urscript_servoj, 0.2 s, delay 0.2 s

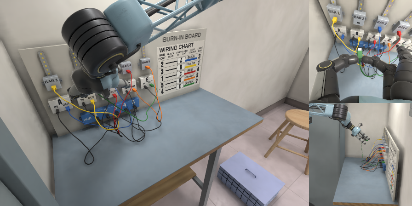R joints 6 91 70 114 29 -84 9, 659 460 281, 76 17 -63, 32 -94 12, 7, tips 0 -17 159, 30 108 169, 0 13 161, -30 108 170. Torso joints 772. Camera 146 393 505, 83 -22 -51, -27 -96 -3
servoj([0.1053, 1.5953, 1.2158, 1.9965, 0.5118, -1.4704, 0.1639])
rq_move(243)
set_thumb([0.000, -0.017, 0.159])
set_index([0.030, 0.108, 0.169])
set_middle([0.000, 0.013, 0.161])
set_ring([-0.030, 0.108, 0.170])
set_torso([0.772])

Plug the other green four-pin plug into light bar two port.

servoj([0.0069, 1.6170, 1.2841, 1.7140, 0.6067, -1.4475, 0.1363])
rq_move(255)
set_thumb([0.000, -0.002, 0.149])
set_index([0.030, 0.105, 0.171])
set_middle([0.000, -0.010, 0.145])
set_ring([-0.030, 0.105, 0.171])
